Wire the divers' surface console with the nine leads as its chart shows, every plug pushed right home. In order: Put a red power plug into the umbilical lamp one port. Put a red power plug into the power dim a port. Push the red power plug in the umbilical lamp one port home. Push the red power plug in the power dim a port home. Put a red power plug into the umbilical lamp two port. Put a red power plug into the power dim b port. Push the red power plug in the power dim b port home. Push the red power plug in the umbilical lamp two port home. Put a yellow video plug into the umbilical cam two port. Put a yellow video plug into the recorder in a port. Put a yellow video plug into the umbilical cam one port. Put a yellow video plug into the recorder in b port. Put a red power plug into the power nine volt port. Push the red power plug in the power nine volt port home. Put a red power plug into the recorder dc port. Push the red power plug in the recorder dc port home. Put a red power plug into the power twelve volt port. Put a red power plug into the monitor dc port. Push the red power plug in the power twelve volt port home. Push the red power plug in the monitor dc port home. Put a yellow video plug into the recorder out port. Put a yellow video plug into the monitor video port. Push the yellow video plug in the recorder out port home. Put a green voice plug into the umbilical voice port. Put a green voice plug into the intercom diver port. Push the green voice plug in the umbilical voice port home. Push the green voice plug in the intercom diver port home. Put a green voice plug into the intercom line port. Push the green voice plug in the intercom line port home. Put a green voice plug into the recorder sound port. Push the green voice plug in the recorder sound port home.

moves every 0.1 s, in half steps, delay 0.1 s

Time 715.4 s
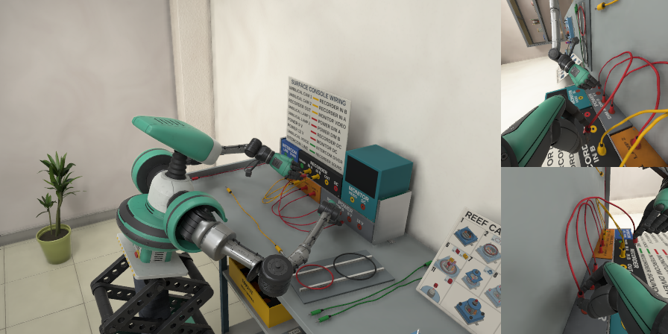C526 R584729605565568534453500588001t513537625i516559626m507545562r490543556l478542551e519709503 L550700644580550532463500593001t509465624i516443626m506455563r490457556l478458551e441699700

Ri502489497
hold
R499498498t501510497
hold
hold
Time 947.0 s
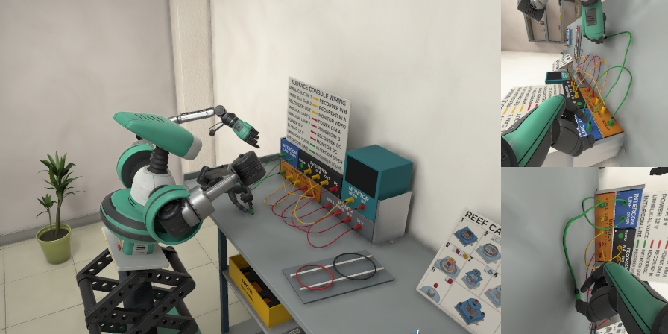C526 R496734636551568448575494566008t515531625i516563625m506544574r490540566l478539560e498663585 L506695716568568526464500593013t515472625i515432626m506457574r490460566l479461559e385676720

hold
R499502498
Rt501506500i500496500
Rt501505500
Rt502506500i500495500
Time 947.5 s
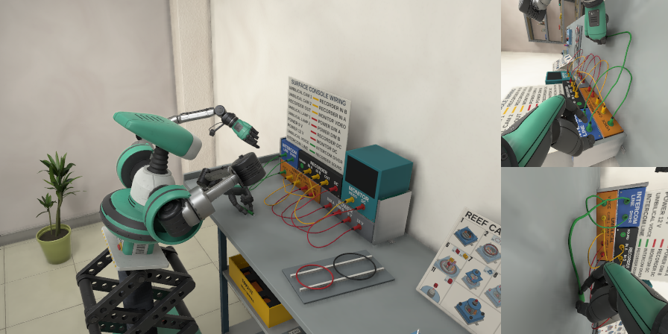C526 R496735636551568448575494566005t513533625i516562625m506544575r490540566l478539560e498663585 L506695716568568526464500593013t515472625i515432626m506457574r490460566l479461559e385676720

Rt502506500i500495500
Ri500499500
Rt502504499i501496499m500500499l501500499
Rt502508497i501492497m500500497r500500498l501500498
Rt503511495i502488495r500500497l501500497
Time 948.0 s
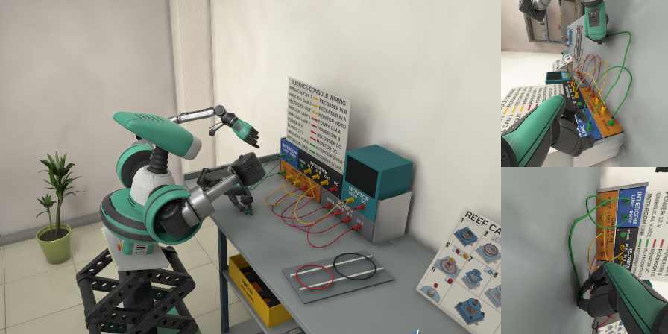C526 R496735636551568448575494566001t513536625i516559626m506544574r490540566l479539560e498663585 L506695716568568526464500593013t515472625i515432626m506457574r490460566l479461559e385676720

Rt503511496m500500497r500500497
Rt503510497i502491497m500500497r500500497l501500497
Rt502507498i501495499m500500497r500500497
Rt502506498i500496499m500500497r500500497l500500498
Rt502507498i501495498m500500497r500500497l500500498
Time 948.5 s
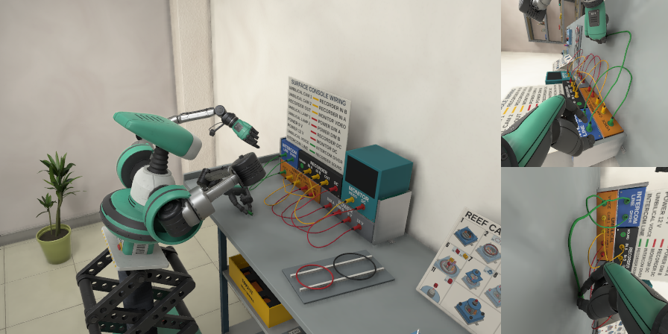C526 R496735636551568448575494566000t514536624i516558625m506544569r490540561l479539555e498663585 L506695716568568526464500593013t515472625i515432626m506457574r490460566l479461559e385676720

R501494502i501494498m500500497
R501482502t502506499i501495499m500500497r500501499l500501499 L502500501
R499462504500498500500l500501499
R494444508500494500500r499502499e490466486 L502498499
R491432507500486500500e478438475 L504498499
